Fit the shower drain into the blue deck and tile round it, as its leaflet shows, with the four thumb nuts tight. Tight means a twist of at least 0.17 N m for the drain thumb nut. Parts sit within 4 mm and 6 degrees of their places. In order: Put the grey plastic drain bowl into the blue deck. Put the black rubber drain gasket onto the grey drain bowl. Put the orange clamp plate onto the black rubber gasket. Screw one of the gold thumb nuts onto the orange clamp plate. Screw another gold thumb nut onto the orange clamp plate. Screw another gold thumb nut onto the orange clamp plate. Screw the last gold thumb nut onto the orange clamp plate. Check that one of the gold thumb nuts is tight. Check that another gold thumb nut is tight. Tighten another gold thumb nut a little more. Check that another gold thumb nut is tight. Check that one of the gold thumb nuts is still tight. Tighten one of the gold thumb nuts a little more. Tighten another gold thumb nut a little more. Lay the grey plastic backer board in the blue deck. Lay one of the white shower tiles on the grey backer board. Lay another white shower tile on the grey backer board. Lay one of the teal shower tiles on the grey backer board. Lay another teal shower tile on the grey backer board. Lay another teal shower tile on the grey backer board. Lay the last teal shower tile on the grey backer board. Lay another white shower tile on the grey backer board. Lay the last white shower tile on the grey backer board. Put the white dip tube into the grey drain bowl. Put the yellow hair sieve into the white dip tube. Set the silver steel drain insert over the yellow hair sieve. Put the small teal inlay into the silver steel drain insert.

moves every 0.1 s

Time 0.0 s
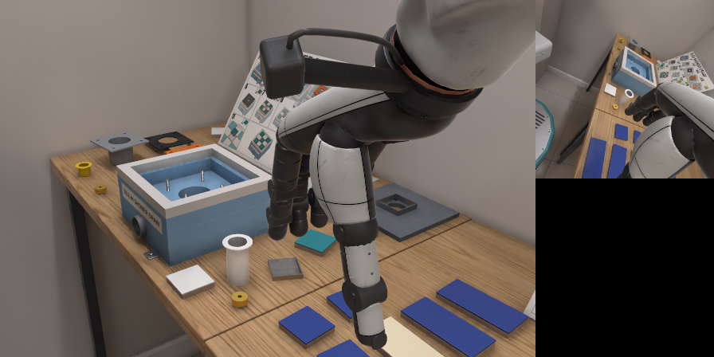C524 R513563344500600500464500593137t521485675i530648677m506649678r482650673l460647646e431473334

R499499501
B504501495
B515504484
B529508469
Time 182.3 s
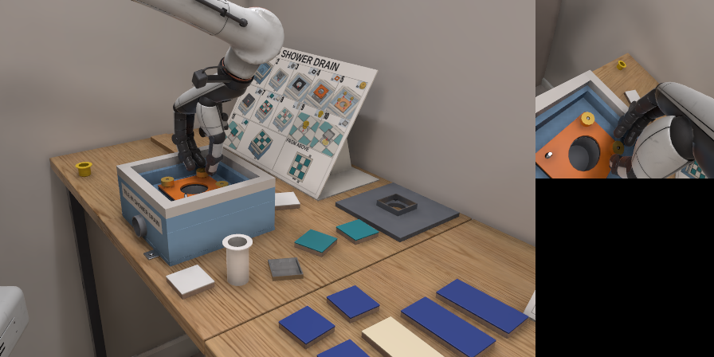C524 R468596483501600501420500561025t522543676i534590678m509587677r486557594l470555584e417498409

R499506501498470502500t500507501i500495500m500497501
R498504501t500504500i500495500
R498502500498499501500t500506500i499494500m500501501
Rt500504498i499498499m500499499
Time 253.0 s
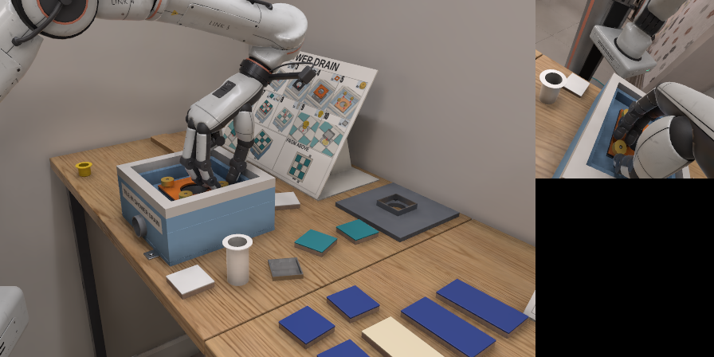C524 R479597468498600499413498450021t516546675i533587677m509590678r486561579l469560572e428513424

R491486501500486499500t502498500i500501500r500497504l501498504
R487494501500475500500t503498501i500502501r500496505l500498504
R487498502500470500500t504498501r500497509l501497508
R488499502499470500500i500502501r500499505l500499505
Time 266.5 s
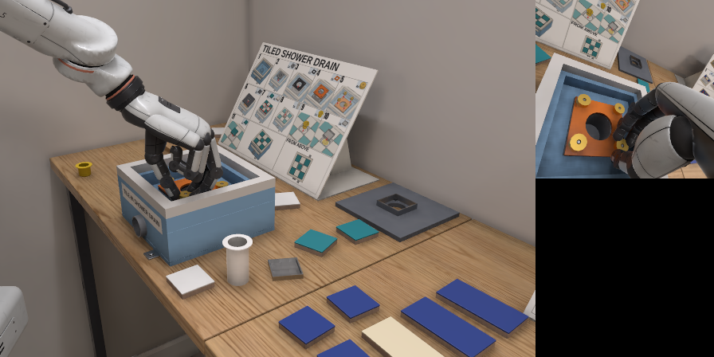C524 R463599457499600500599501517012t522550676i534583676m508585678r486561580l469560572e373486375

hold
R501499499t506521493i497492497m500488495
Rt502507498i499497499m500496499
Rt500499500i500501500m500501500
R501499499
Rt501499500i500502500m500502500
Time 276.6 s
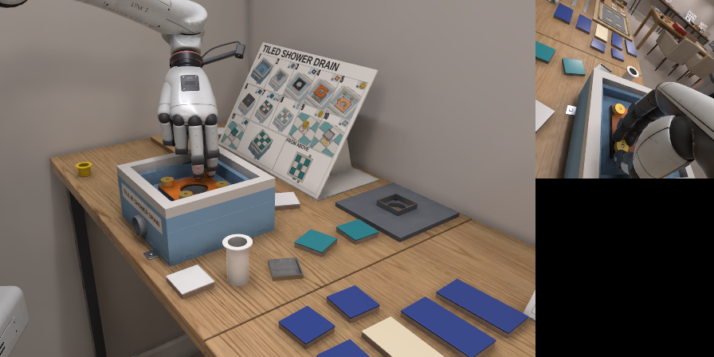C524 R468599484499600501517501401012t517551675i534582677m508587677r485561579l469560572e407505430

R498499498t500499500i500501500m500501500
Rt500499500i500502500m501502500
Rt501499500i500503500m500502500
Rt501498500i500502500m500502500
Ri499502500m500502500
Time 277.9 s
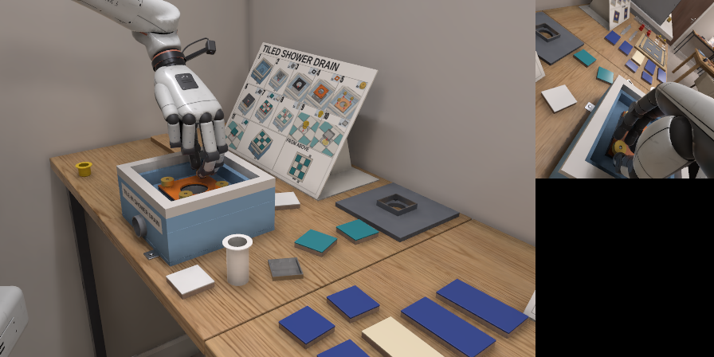C524 R468597484499600500561500421020t517547675i533586677m508590677r486561580l468560572e399497421

R499496499501471499500t503496502i500503501r500495507l503495506
R499496499501470499500t503497501i500503501m500501500r500497509l501498505
R499497499500471499500t502498501r500500505l500500502
R499498499500471499500r500500506l500500502
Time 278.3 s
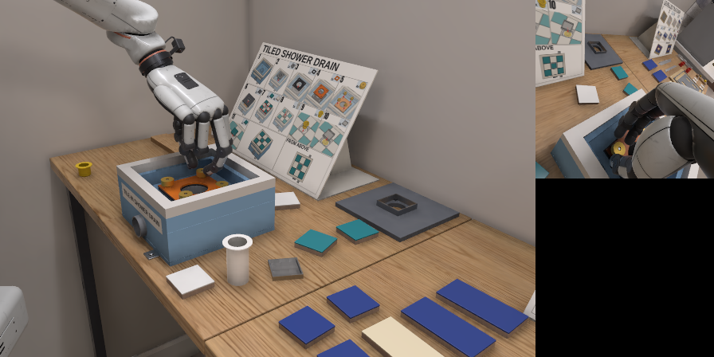C524 R468596483499600500589501455026t521543676i533590678m508590677r486557589l469556579e393491409

R499498499501471500500r500500503l501500502
R499497499501472500500r500500503l501500502
R499498499501475499500r500500502l501500502
R499503498501483499500l500500502
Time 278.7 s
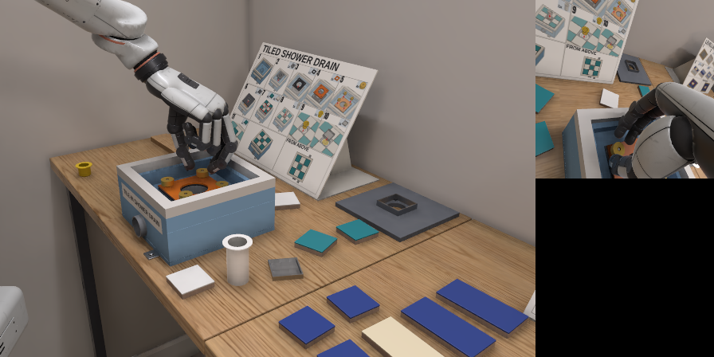C524 R468596484499600499600501495027t521542677i533590678m508590678r486558593l470556581e389487399

R499507498501492500500l500500503
hold
hold
Rl501499501
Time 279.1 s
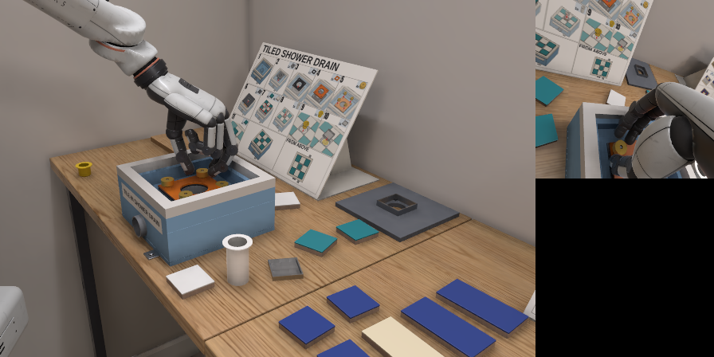C524 R468598483499600500600501502027t521542677i533590678m508590678r486557594l469556584e388487397

hold
R500500499t500503500i500498500m500498500
R500502499t500509500i500492500m500492500
R500503500500500499500t500505500i500495500m501496500
R499502500t501509498i500496499m500496499r500500498l500501499
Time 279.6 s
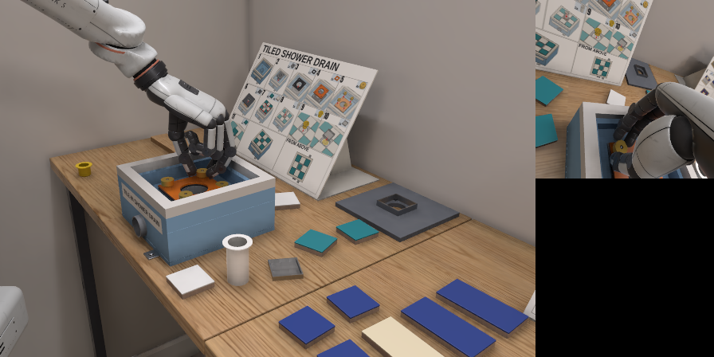C524 R468599483500600500600500502018t521547677i534585678m509586678r486557594l470555585e388487398

R499501499500503500500t503522492i499493497m500492496r500500496l500501497
R500501500500520500500t504534486i497486494m499485493r500500496l501500496
R501500500500538500500t504533486i497485494m499484492r500500496l501501496
R501500500500534500500t504533486i497484494m499483492r500500496l501501496
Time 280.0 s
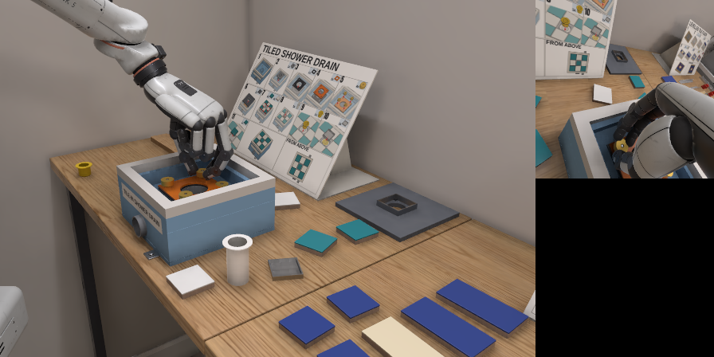C524 R467599484500600501594500467012t518551675i533583677m509586677r486557589l470556580e391489404

R501500500499517500500t507532487r500500496
Ri497487495r500501496l500501497
Rt511532487m499483492r500501496l500501497
hold
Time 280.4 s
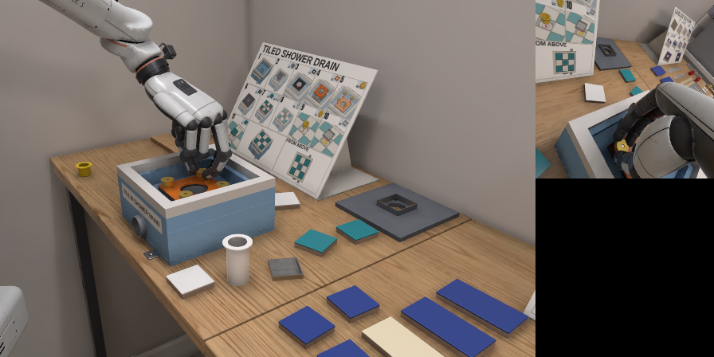C524 R468599484500600500591500459012t516551675i533582676m508586677r486558584l470558576e393490409

R500499498500510501500r499501496l500501497
R501499498500526501500
R500500499500526500500t513532487r499501497l500501497
R499500498500513500500
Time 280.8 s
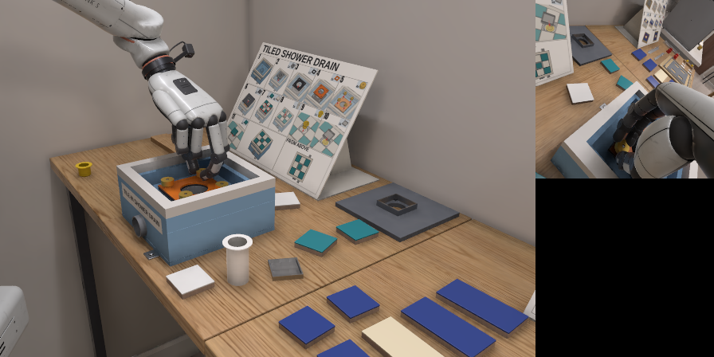C524 R468599484500600500577500436011t513552674i533581676m508587677r486558580l469559573e396493415

Rt517532487m499481492r500502499
hold
Rt517530488i497489496m500482492
R499499497t509515496i499495499m500491497
R500498497t500499500i500500499m501500500r500499500
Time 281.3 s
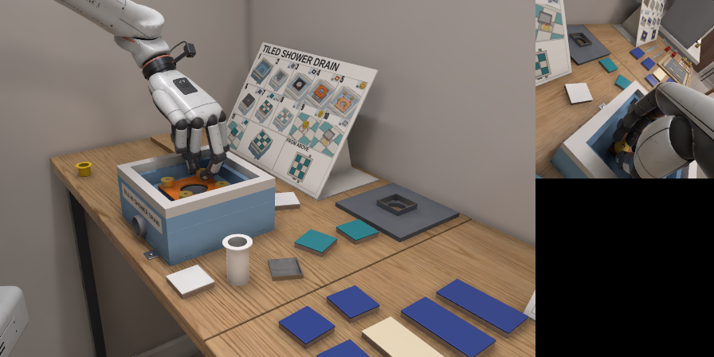C524 R468599484500600500576500436011t513551675i534581677m508587677r486560580l469559572e396494416

Ri500501500m500501500
Rt500499500i499502500m500502500
Rt501499500i499502500m500502500
Rt501498500i500503500m500503500
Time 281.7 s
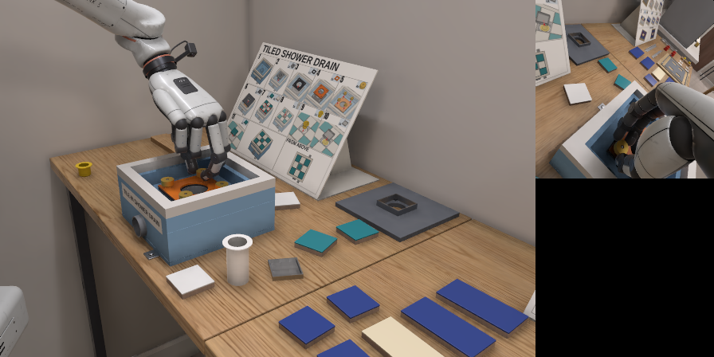C524 R468599484500600500576500435017t512548675i534584677m508589678r486559580l469559572e396494416

Rm500501499
R499495499t501499499m500499499
R499489499m500498500
R499479499
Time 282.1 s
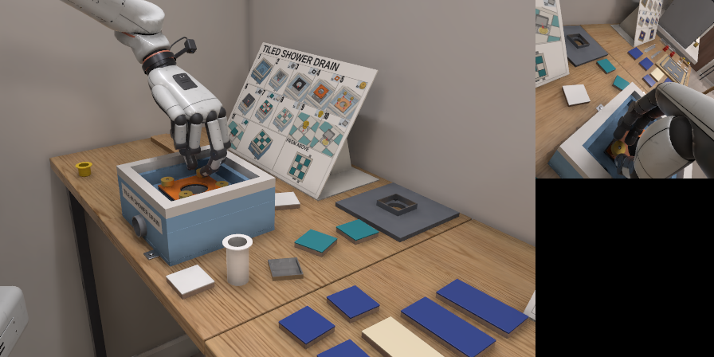C524 R468596483500600500576500435019t513547674i534586677m508589677r486559580l469559572e396493415

R500469499t503497501i500501500r500499503l500500504
R500468499t505496502i500503501m500501500r500498509l500498504
R500476499t506496502r500499507l500497509
R500488499t505498501i500503501r500499504l501498505
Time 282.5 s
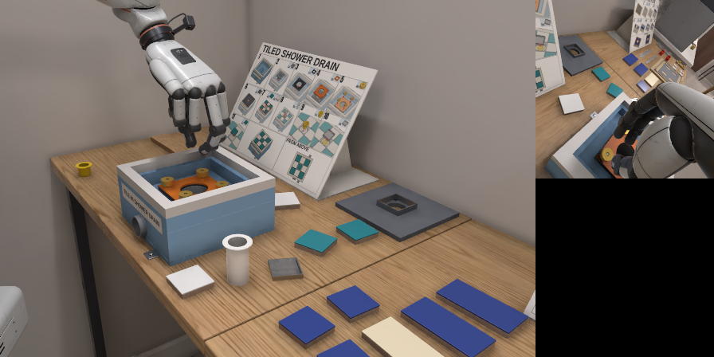C524 R468585483500600501576501435025t519543676i534588677m508590677r486557588l469556579e394492412

R500495500m501501501r500500503l500500504
Rl501500502
Rr500500503l501500502
Rr500500503l501500502
Rt501497501i500505501m499498499l500500502
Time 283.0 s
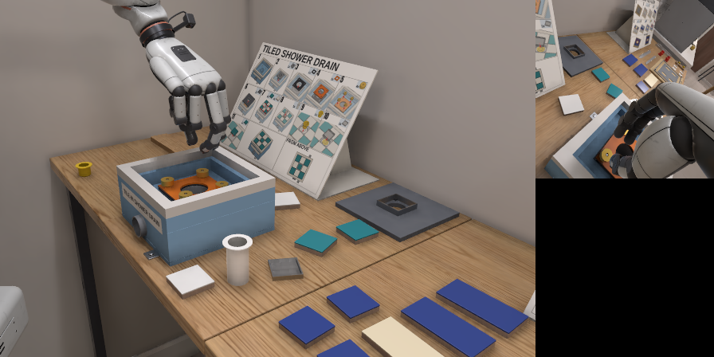C524 R468584484500600500576500435026t521543676i534589678m509591678r486557591l470556582e394492412

Rt500484503i498520504m498486488l500499502
Rt500466504i497540504m498473464
Rt501457501i491543500m500474443r500500501
Rt501459496i492537494m501487450
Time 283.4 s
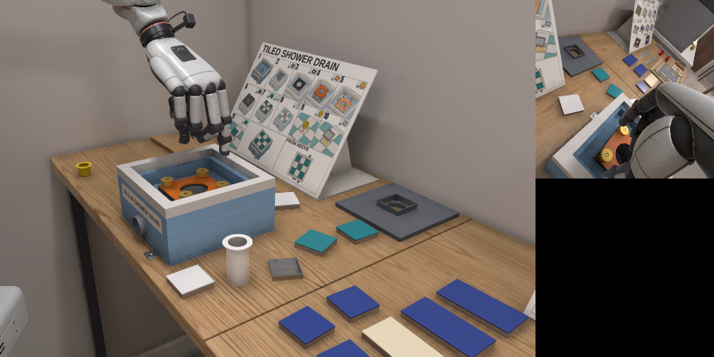C524 R468584484500600500576500435063t521512680i530628682m507563641r486557593l469555584e394492412

Rt501472495i492521494m501500467
Ri495511496m501501485
Ri497503499m501500492
hold
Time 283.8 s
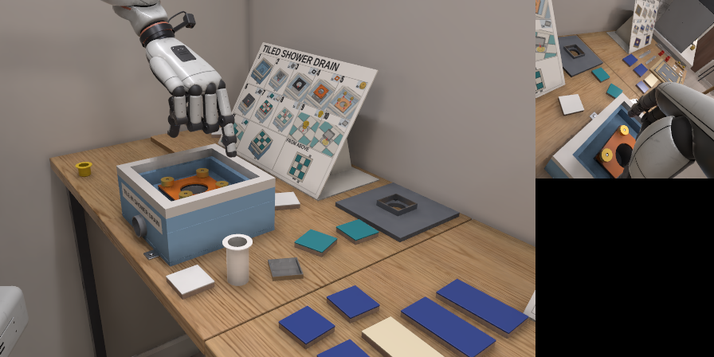C524 R468584484500600500576500435100t522484675i522649676m509562607r486557593l469555584e394492412

hold
R500498499t500505501
R502490499500498500500t500511502i500494502
R508483499500495500500t500515501i500489502
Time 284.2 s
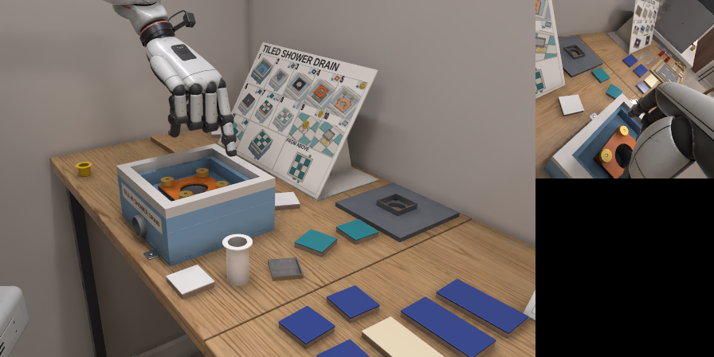C524 R468583484500600500577500436094t522489676i522647677m509562606r486557593l469555584e394491411

R527489498500489500500t500513500i500489501
R545500498500485500500t499510500i499489500
R554508498500483500500t499511500i499490500
R555511498500482499500t500514500i500488500
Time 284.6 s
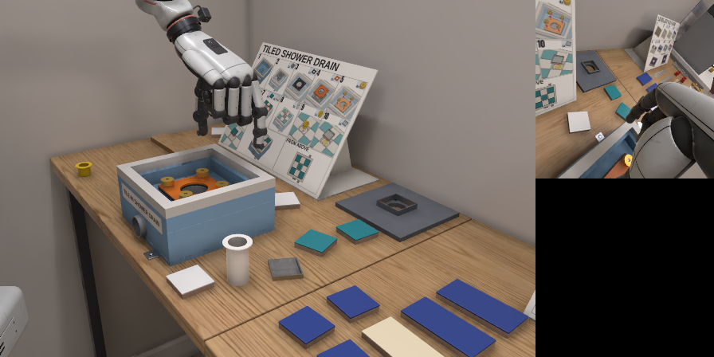C524 R482581484499600499586501449073t521503677i521633678m509562606r486557593l469555584e398492411

R555513498501480498500t500512500i500489500
R554513498501479498500t500509500i500490500
R554512498502477498500t500502500i500491500
R555513498502476498500t500502500i500496500
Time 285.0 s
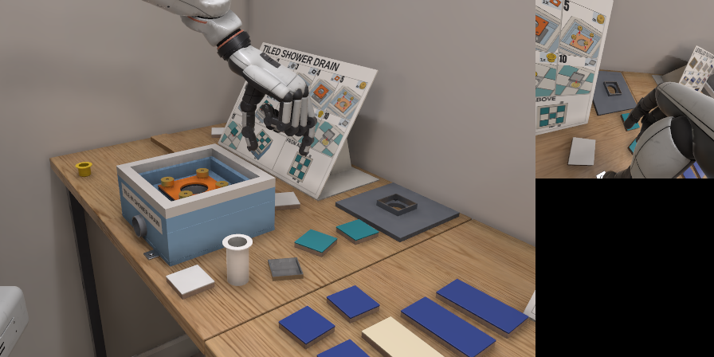C524 R508588484498600498598501482052t521517677i521618678m509562606r486557593l469555584e407495412

R555513498502476498500t500502500i500496500
R554512498502476498500t500507499i501493499m500500498r500500499l501500499
R553512497502477498500t500501500i500498500m499500500r500500501l501500500
R553512497502478497500
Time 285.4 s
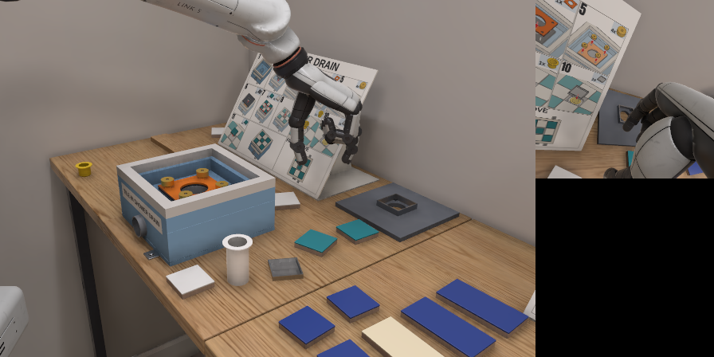C524 R532594484498600498598502519044t521521676i522611678m509562605r486557593l470555584e421502414

R553512498502480497500m500500501
R555512497502482498500
R551513497502485498500
R547513498502488498500
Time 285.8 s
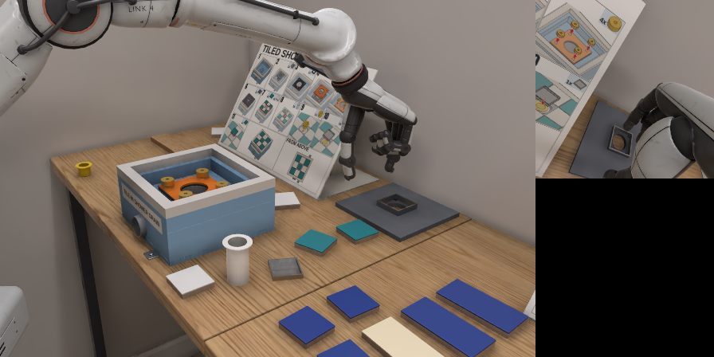C524 R555599484499600498589502545048t521519677i521614678m509562606r486557594l470555584e438517415

R538514499502490498500
R526516499502491499500
R514513499502493499500
R505505500
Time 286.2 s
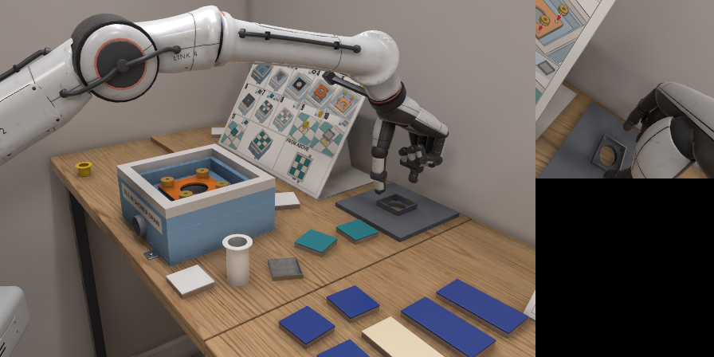C524 R567606484499600499582501557048t521519677i521614678m509562606r486557594l470555584e450532416

R501500500
R499499500501500499500
hold
hold
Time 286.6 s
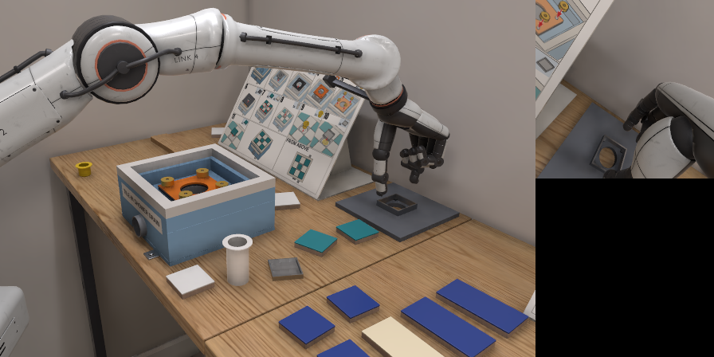C524 R567606484500600500582500557048t521519677i521614678m509562606r486557594l470555584e450532416

R500504498
R500510498
R499516498
R499517499
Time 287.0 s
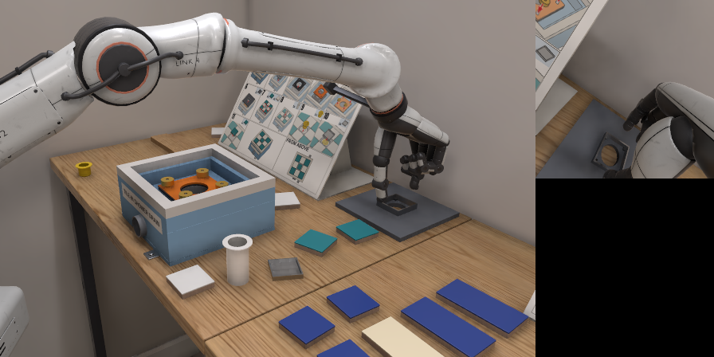C524 R567610484500600500582500557048t521519677i521614678m509562606r486557594l470555584e450533416

R499515499
R499512499
R499507499
hold
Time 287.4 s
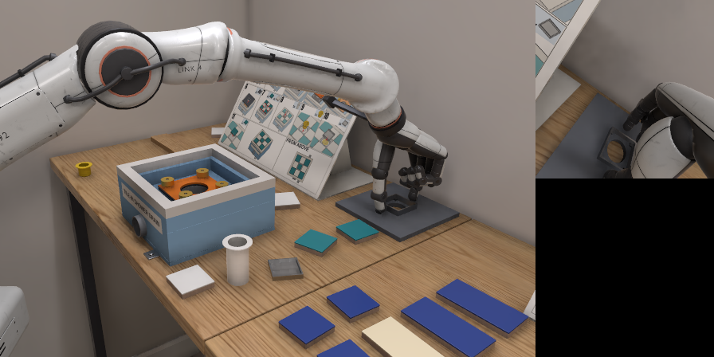C524 R568616484500600500582500557048t521519677i521614678m509562606r486557594l470555584e451534416

hold
Rt500504500i500497500
Rt500510500i500492500
Rt500514500i500488500
Ri500487500
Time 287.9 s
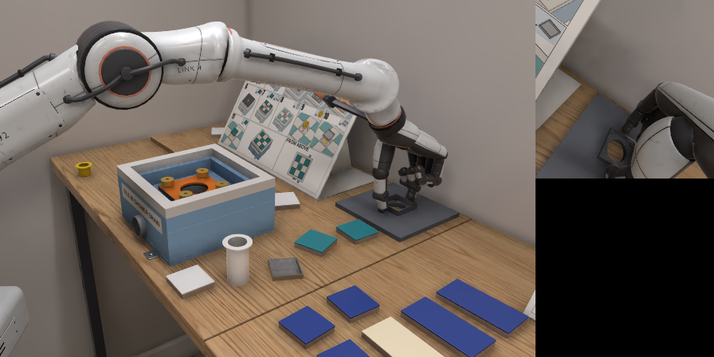C524 R567616483500600500582500557035t521527677i521605678m509562606r486557594l470555584e451534416

Rt500511500i500487500
Rt500502499i501495499
Rt501510498i502489497m500500497r499501497l500500498
Rt501517496i502482495m500499495r500500496l500500496
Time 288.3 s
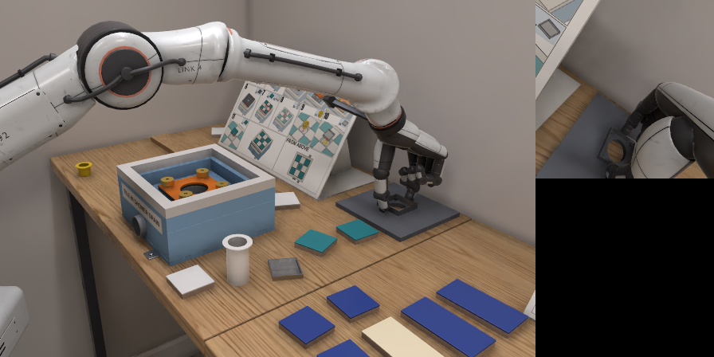C524 R568616484500600500582500557033t522528677i522603678m509562604r486557592l470556583e451534416

Rt501520496i502480495r500500496l501500496
Rt501521496i502479496m500500495r500500496l501501496
Rm500500495r500500496l501501496
Rr500500496
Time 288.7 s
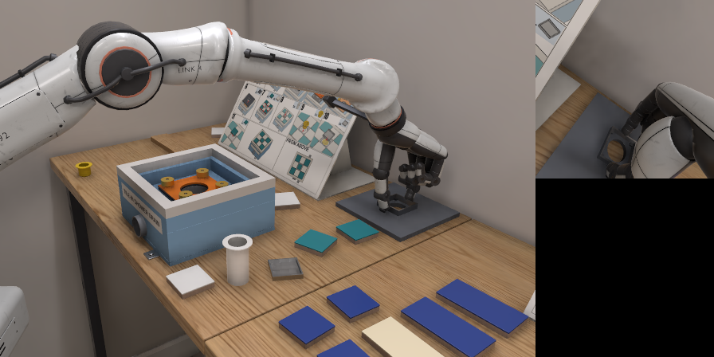C524 R568616484500600500582500557032t521529676i521602678m509561598r486557588l470556579e451534416

Rm500500496r500501496l500501497
Rm500500496r499501496l500501497
hold
R499499500m500501496r499501496l500501497
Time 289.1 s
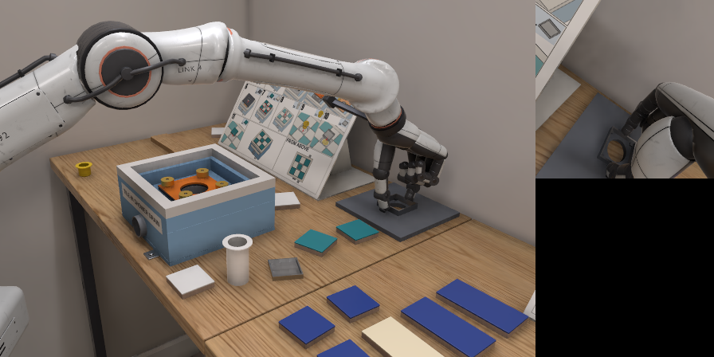C524 R568616484500600500582500557032t521529676i521602678m509561593r486558583l470558575e451534416

R499490500
R498477499
R497458498m500502498r500502499l500501499
R494447496
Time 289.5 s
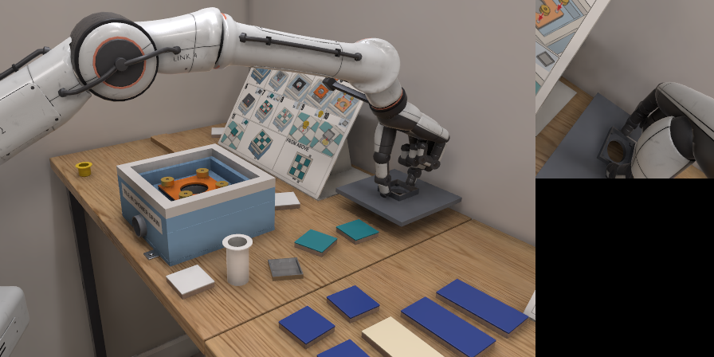C524 R567604483500600501582499557033t521529677i521602678m509563590r486559580l469559573e449531416

R485447492
R474454486500499500500r500502499
R463467481
R457480478
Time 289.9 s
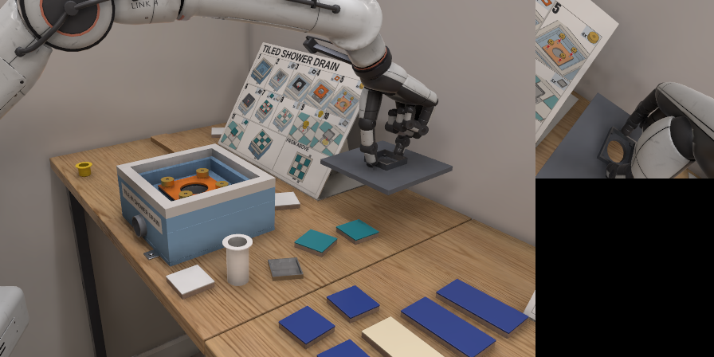C524 R555588477501600501581498558033t521529677i521602678m509564589r486561579l469559572e439514410

R452489479
R448491481
R444492486
R444492491
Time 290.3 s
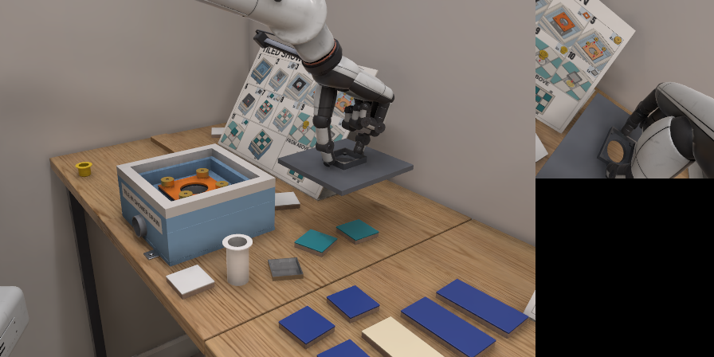C524 R533584469502600502582498558033t521529677i521602678m509564589r486561579l469559572e420497401

R444493495
R444493498
R444493501
R442493502
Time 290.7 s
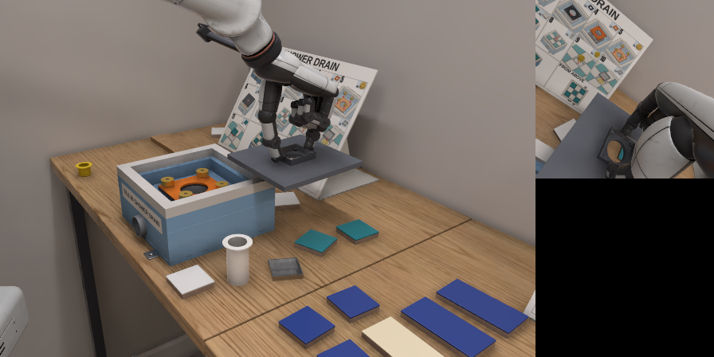C524 R510581468502600501582498558033t521529677i521602678m509564589r486561579l469559572e401489394

R442493503
R443492503
R444493504
R443494504
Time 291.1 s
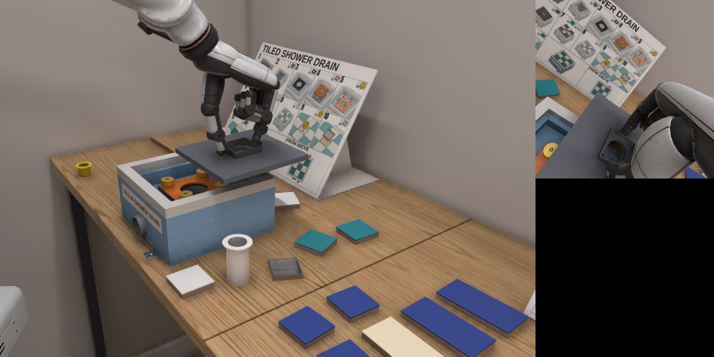C524 R485579468502600501582498558033t521529677i521602678m509564589r486561579l469559572e383485385

R445499504
R446504503
R460513503
R479518502
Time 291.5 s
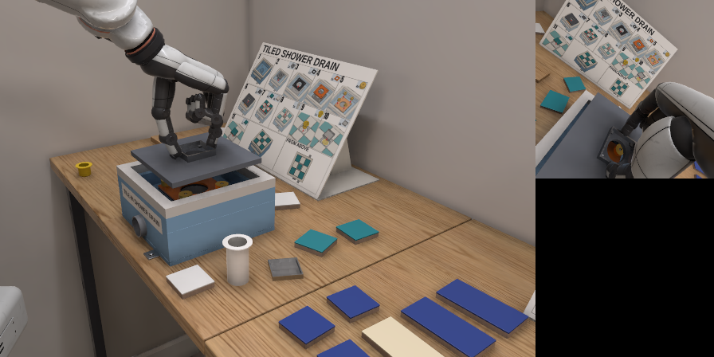C524 R466582469502600501582498558033t521529677i521602678m509564589r486561579l469559572e372486375

R492515502
hold
hold
R500499499500500501500
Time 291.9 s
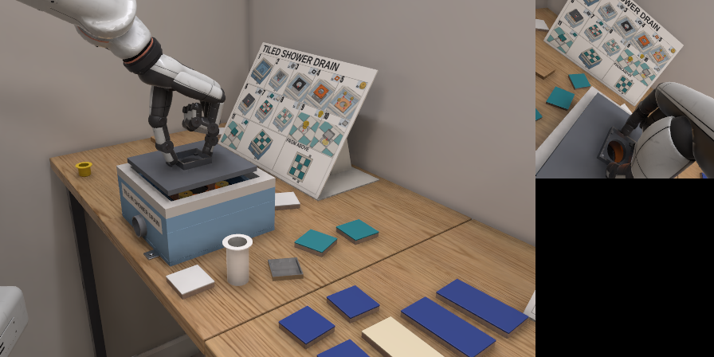C524 R465585469501600500582499558033t521529677i521602678m509564589r486561579l469559572e373486375

hold
R500499500
hold
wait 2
R501499500500500499500
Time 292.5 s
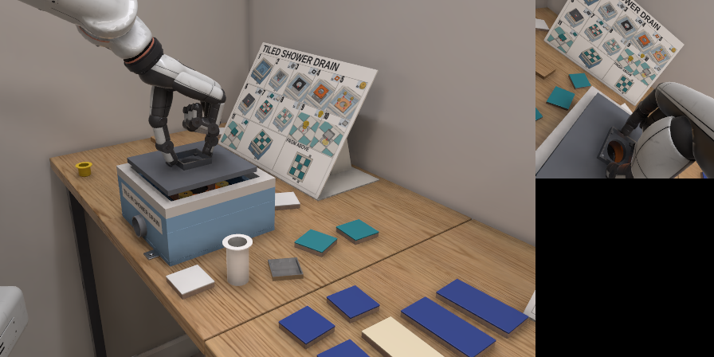C524 R465585469500600500582500558033t521529677i521602678m509564589r486561579l469559572e373486375

R502499501500500497500
R501500501500500497500
R501500501500501497500
hold
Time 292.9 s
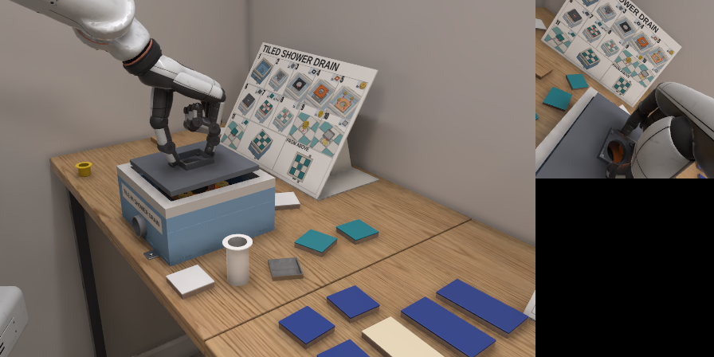C524 R466585470504600500582497557033t521529677i521602678m509564589r486561579l469559572e373486375

R501500500499500498500
R501502500
R500503500
R500503500
